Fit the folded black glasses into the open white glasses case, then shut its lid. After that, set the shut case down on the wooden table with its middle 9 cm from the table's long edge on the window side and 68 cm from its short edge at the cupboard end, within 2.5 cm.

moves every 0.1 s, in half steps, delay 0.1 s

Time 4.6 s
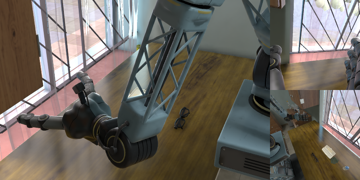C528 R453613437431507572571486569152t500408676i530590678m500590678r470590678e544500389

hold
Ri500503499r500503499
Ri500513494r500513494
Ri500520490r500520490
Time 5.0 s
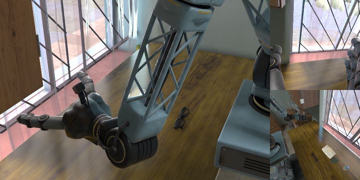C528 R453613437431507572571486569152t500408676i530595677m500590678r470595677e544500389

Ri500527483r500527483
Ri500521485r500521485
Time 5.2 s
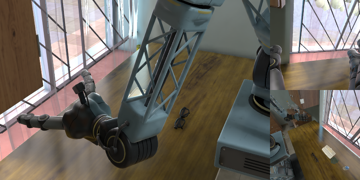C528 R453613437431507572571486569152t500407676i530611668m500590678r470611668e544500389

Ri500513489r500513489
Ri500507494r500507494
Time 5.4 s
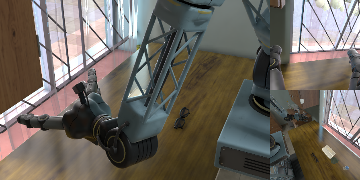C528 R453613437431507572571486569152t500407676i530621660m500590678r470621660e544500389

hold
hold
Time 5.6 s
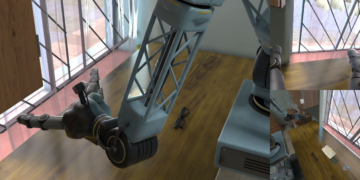C528 R453613437431507572571486569152t500407676i530625657m500590678r470625657e544500389

R501506506496504501500t500504500m500497500
R502516512490508500500t500507500m500493500
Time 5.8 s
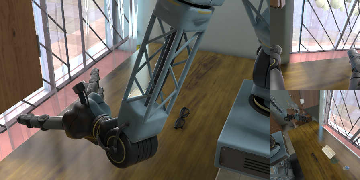C528 R454614437432508573572487569152t500408676i530625656m500589678r470625656e543501389

R503526522484514499500t500510500m500490500
R507532531479518497500t500510499m500490499
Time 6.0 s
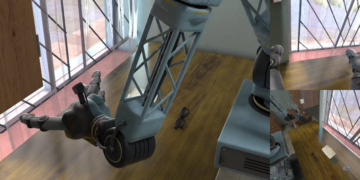C528 R454617439435513575575490566145t500415676i530625657m500582679r470625657e542501390

R509538541475522496500t500509499m500490499
R513540546471524496500t500508500m500490500
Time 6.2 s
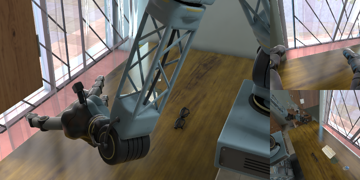C528 R455621444442520579580495560132t500421676i530625657m500576678r470625657e540500393

R519540556471524496500t500507500m500490500
R526536563471524496500t500506500m500490500
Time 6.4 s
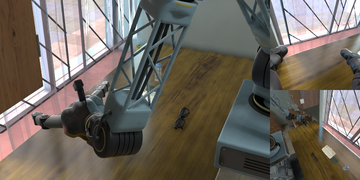C528 R457626450449529581585501553121t500425676i530625657m500569678r470625657e538499397

R532536572471524496500t500507500m500489500
R537534579471524495500t500507500m500489500
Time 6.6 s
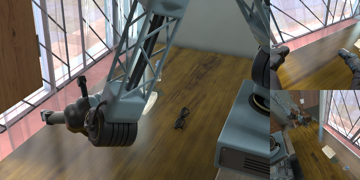C528 R461630457457538582589505545111t500429676i530625657m500563678r470625657e537498402

R540532585471524495500t500508499m500489500
R544530588471522496500t500509500m500489500
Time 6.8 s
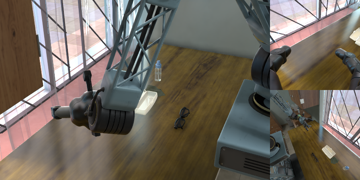C528 R465634466465547581593508536100t500433676i530625657m500556678r470625657e536495409

R549528589473522496500t500509500m500489500
R551526589475520496500t500509500m500488500
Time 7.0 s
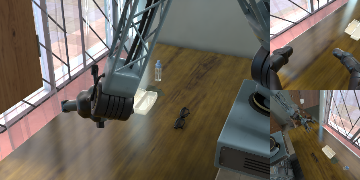C528 R471637476472556578596511527089t500438676i530625657m500549678r470625657e536493416

R555526589475520498500t500509500m500488500
R558524586477520498500t500509500m500495500
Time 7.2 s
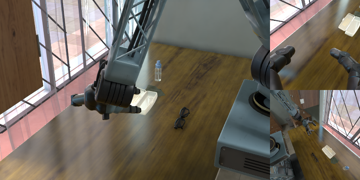C528 R477640486478563575597512519076t500443676i530625657m500542678r470625657e536491422

R560522586479518497500t500509500m500496500
R564522583479516497500t500510500e505486554
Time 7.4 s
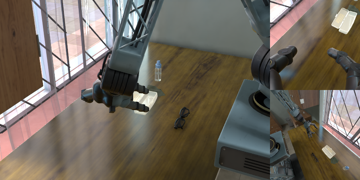C528 R484643495483568571599513511069t500448676i530625657m500540678r470625657e536489429

R565522581479516497500t500511500e504488552
R569522578479516497500t500501500m500498500e503492554
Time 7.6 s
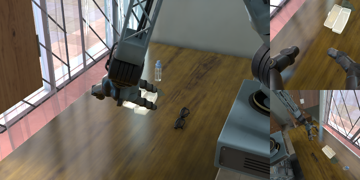C528 R491646504488574567599513504062t500454676i530625657m500539678r470625657e537488434

R573524576479516497500t500507499i500497503m500487498r500497503e503492556
R578522571481516497500t500502500i500500501m500499500r500500501e503494556
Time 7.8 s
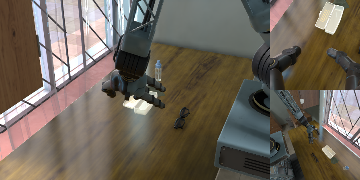C528 R499649512492579561599512497057t500455676i530625657m500535678r470625657e537487440

R579522566481516497500t500505500e503496556
R583524564481516497500m500506501
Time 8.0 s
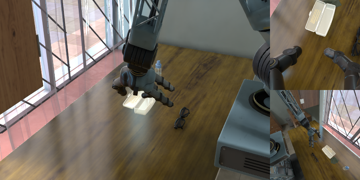C528 R508651519497583556599510490054t500458676i530624657m500535678r470624657e537487446

R586524559481516497500
R591524552481516497500i500501499r500501499
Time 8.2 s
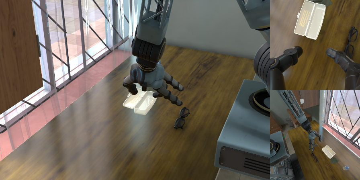C528 R517654526501586550598509484054t500459676i530624658m500537678r470624658e537487453

R594526546482518499500
R594526542482518499500e485514543
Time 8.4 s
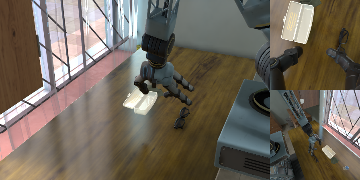C528 R527657531504590544597507477054t500460676i530623658m500537678r470623658e537487459

R590524532481516497500e462526516
R578522522483514497500e441538495
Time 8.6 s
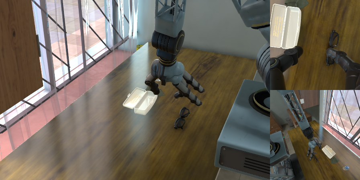C528 R538659534507593537596504471054t500460676i530623658m500537678r470623658e534489462

R567520516486512498500e446538503
R559516513488510498500e466528518
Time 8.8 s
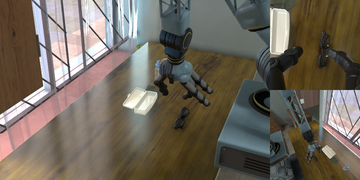C528 R545661536509595531594502466054t500460676i530623658m500537678r470623658e529493462

R544512511492508499500e481518521
Re488510512
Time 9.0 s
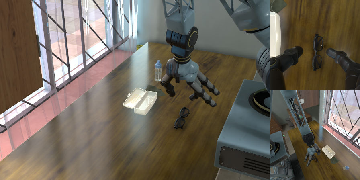C528 R550663537510596527593501463054t500460676i530623658m500537678r470623658e527495465

R506502501
hold
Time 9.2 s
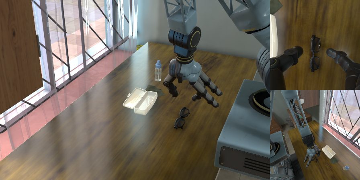C528 R551663537510596527593501463054t500460676i530623658m500537678r470623658e527495466

hold
R498512502502500498500e491510509
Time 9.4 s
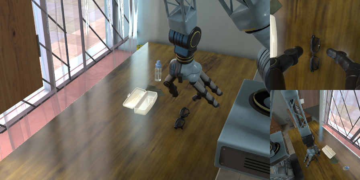C528 R551663537510596527593501463054t500460676i530623658m500537678r470623658e527495466

R503526504e474524516
R505530507502498498500e452540504
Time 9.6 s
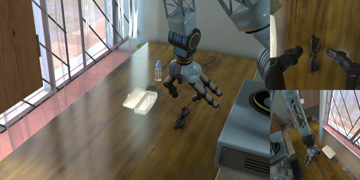C528 R551666538511595528593500463054t500460676i530623658m500537678r470623658e524498467

R505534507504498499500e429560489
R503540508506498499500e416576483
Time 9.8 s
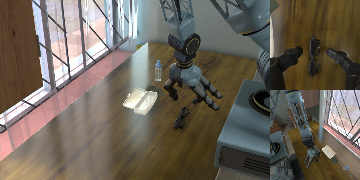C528 R552670538511595529593500464054t500460676i530623658m500537678r470623658e517504467

R504544510506498499500e421582486
R504542510504498499500e434574490
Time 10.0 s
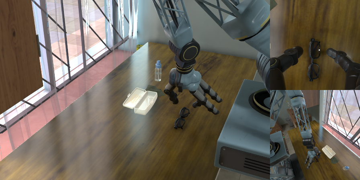C528 R552675540512594531593500464054t500460676i530623658m500537678r470623658e508513466

R503538506e444566493
R500534502e454558493
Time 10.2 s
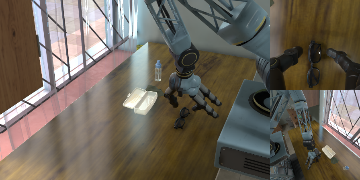C528 R552679540512594532593500465054t500460676i530623658m500537678r470623658e502520465

R500528500e465546495
R500516500e481526497
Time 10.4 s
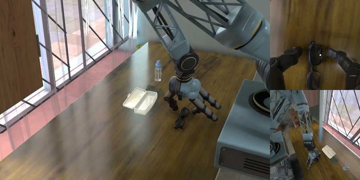C528 R552682540512594532593500464054t500460676i530623658m500537678r470623658e498525465

Re494508499
hold
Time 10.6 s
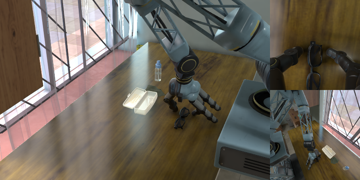C528 R552682540512594532594500465054t500460676i530623658m500537678r470623658e498526465

hold
Rt500503500m500498500
Rt500506500m500494500
Rt500509500m500491500
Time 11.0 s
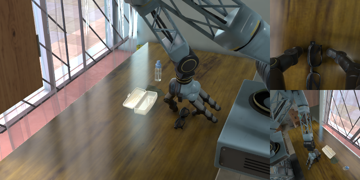C528 R552682540512594532594501465054t500460676i530623658m500537678r470623658e498526465

Rt500512500m500488500
Rt500512500m500488500
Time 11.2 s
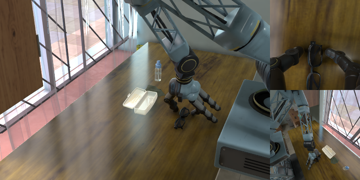C528 R552682540511594532594501465043t500465676i530623658m500531678r470623658e498526465

Rt500512500m500495500
R502504498500500498500t500506500m500499500
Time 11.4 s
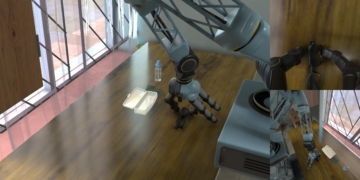C528 R552682540511594532594501465032t500470676i530623658m500525678r470623658e498526465

Rt500504498i500501499m500492497r500501499
Rt500509496i500497502m500482494r500497502
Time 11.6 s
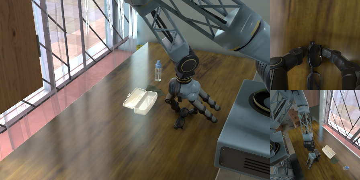C528 R552682540511594532593501465032t500471677i530623658m500526679r470623658e497526464

R502504500t500515494i500493505m500475490r500493505
R502496500i500492507m500477491r500492507
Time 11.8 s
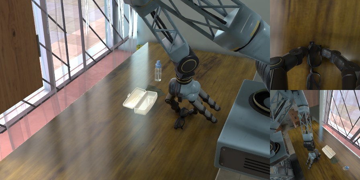C528 R552682540511594532593501464029t500471676i530619662m500523678r470619662e497527464

R502478500t500516495i500494504r500494504
R500456500t500513496i500496503m500482493r500496503
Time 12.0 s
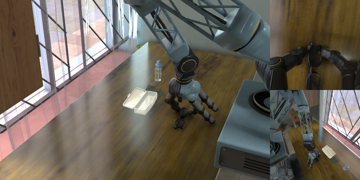C528 R552682540512594532594500465028t500471675i530613667m500523677r470613667e499523464

R498438502t500508498i500495503m500489497r500495503e565416492
R493438505t500507498i500494504m500490497r500494504e567420487
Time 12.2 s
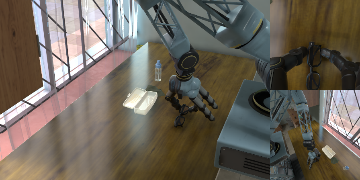C528 R552676540512594532594500465028t500471676i530611669m500523677r470611668e506514463

R480454513502500498500t500508498i500497502m500488496r500497502e554438495
R471470523504502497500t500509498i500496502m500487496r500496502e548452509
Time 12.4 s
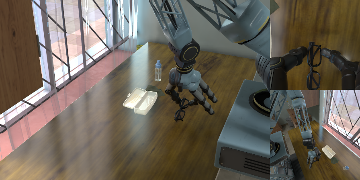C528 R551669541512594532594500465029t500471676i530607671m500524678r470607671e513507462

R466478528504502497500t500507498i500498501m500489497r500498501e536468508
R453484536506500499500i500498501r500498501e493504483
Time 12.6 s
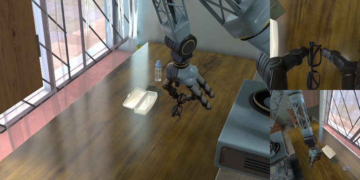C528 R547666544513593533593500464029t500471676i530604672m500524678r470604672e517503464

R438490546508500499500i500497501r500497501e448546454
R427496552510500496500t500508498m500488496
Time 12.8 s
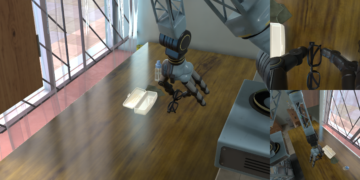C528 R542665548513593535593500464029t500471676i530604673m500524678r470604673e512508459

R424498557510500496500i500497502r500497502
R424498557510500496500i500495502r500495502
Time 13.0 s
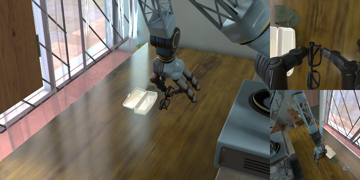C528 R534665554515591538593500464029t500471676i530601674m500524678r470601674e503517452

R429498552510500496500t500507498i500496502m500489496r500496502
R442498542508500499500i500498501m500488496r500498501
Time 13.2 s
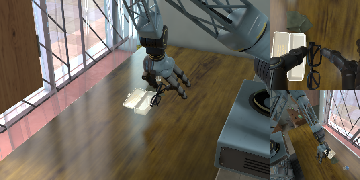C528 R526664561517590541593499464029t500471676i530598675m500524678r470598675e496527447

R459498533506500499500i500498501m500489496r500498501
R475498522m500489497
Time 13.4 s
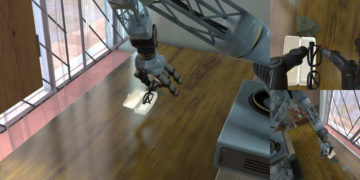C528 R520664565517589543593499463029t500471676i530597676m500524678r470597676e493532445

R487500506i500499500r500499500
Ri500499500r500499500
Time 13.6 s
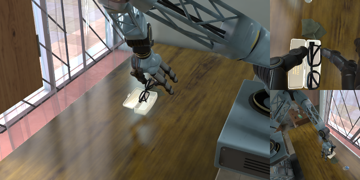C528 R518664567518588543593499463029t500471676i530596676m500524678r470596676e492534445

Ri500499500r500499500
hold
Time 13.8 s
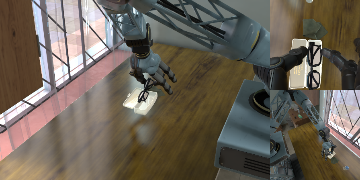C528 R518664567518588544593499464029t500471676i530595676m500524678r470595676e492533445

R502508502
R503524504496504503500
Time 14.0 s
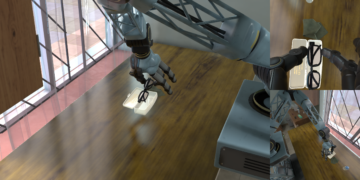C528 R518664567517588544593500464029t500471676i530594676m500524678r470594676e492533446

R502534502
R502534502498504500500
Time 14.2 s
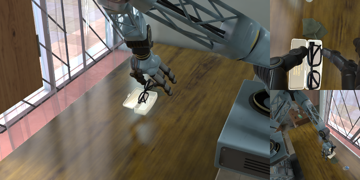C528 R518668567517589542592500462029t500471676i530594676m500524678r470594676e491535449

R502532500
R500530500
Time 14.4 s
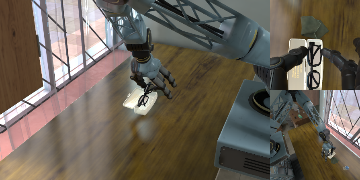C528 R518671567518589542592500461029t500471676i530594676m500524678r470594676e490537450

R502522500
R500510500
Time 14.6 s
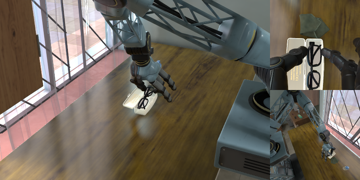C528 R518675567518589542592500461029t500471676i530594676m500524678r470594676e489538452

hold
R500500500
